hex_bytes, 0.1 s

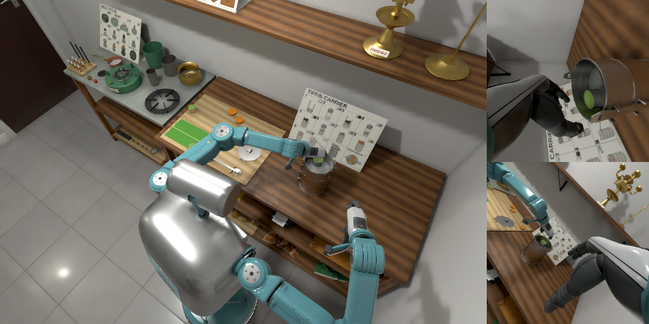R 286 879 349, 7 96 25, 24 -26 93, 96, tips 15 -12 123, 21 106 124, 4 106 125. L 272 1070 769, 15 74 65, -98 1 22, 34, tips 15 -13 124, 15 -80 125, 6 -44 74. Base. Camera 1296, -4 83 56, 100 5 0

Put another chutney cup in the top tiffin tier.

80080080080080080000080080080080080080080080080080B91C8457E78957DCA6A800800800800800800800800800800800800
